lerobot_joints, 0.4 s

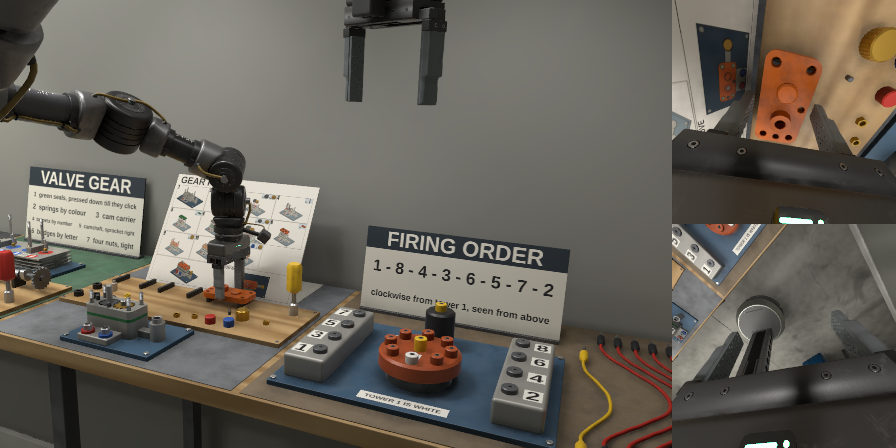R joints -30 147 39 90 -82 46 128, 499 -389 486, 0 0 -100, 0 -100 0, 110. L joints 82 15 -121 43 -61 18 64, 655 287 32, 0 0 -100, -87 -49 0, 70. Torso joints 864. Camera 36 -891 484, 60 77 -22, 79 -61 3
{"right_j1.pos": -30.3, "right_j2.pos": 146.8, "right_j3.pos": 39.2, "right_j4.pos": 90.2, "right_j5.pos": -82.1, "right_j6.pos": 46.3, "right_j7.pos": 127.9, "right_grip.pos": 100, "left_j1.pos": 82.3, "left_j2.pos": 14.7, "left_j3.pos": -121.1, "left_j4.pos": 42.8, "left_j5.pos": -60.8, "left_j6.pos": 18.0, "left_j7.pos": 64.1, "left_grip.pos": 63, "t1.pos": 864.2}

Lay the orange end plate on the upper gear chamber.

{"right_j1.pos": -30.3, "right_j2.pos": 146.8, "right_j3.pos": 39.2, "right_j4.pos": 90.1, "right_j5.pos": -82.1, "right_j6.pos": 46.3, "right_j7.pos": 127.9, "right_grip.pos": 100, "left_j1.pos": 81.7, "left_j2.pos": 14.3, "left_j3.pos": -121.3, "left_j4.pos": 41.8, "left_j5.pos": -60.3, "left_j6.pos": 18.1, "left_j7.pos": 63.8, "left_grip.pos": 63, "t1.pos": 864.2}
